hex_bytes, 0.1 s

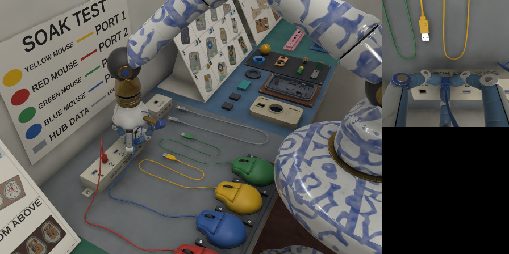R -152 635 675, -2 100 3, -87 0 -50, 13, tips 0 -16 133, 12 10 132, -10 6 130. Base. Camera 675, 0 65 76, 100 0 0

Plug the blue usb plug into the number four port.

8107F47F1800800800FFF800800800800800800800800800800800800
